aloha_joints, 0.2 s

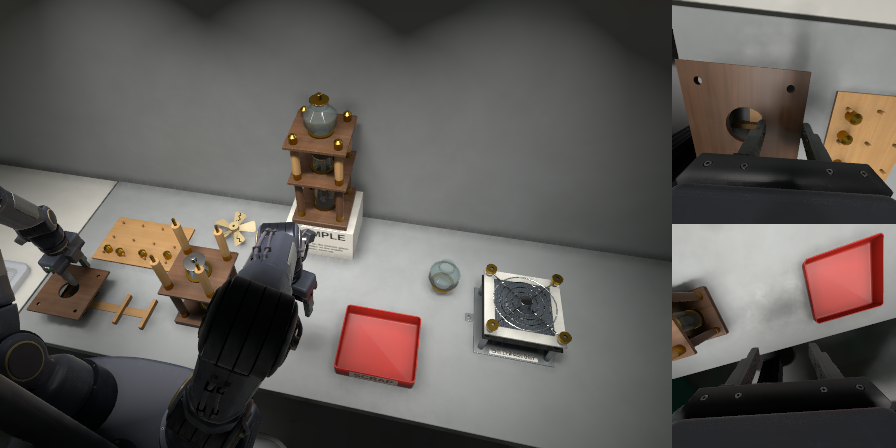R joints 15 3 14 124 -26 55 26, 328 -258 1051, 0 0 -100, -21 -98 0, 70. L joints 9 40 -30 104 3 29 56, 402 407 872, 0 0 -100, 100 0 0, 50. Torso joints 586. Base. Camera -116 -468 1887, 63 15 -77, 21 -98 -2
[0.156, 0.697, -0.522, 1.820, 0.056, 0.506, 0.982, 0.45, 0.259, 0.051, 0.242, 2.170, -0.448, 0.962, 0.460, 0.64, 0.586, 0.000, 0.000, 0.000]

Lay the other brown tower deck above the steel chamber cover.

[-0.030, 0.603, -0.600, 1.866, 0.019, 0.601, 1.097, 0.36, 0.259, 0.051, 0.242, 2.170, -0.448, 0.962, 0.459, 0.64, 0.586, 0.000, 0.000, 0.000]
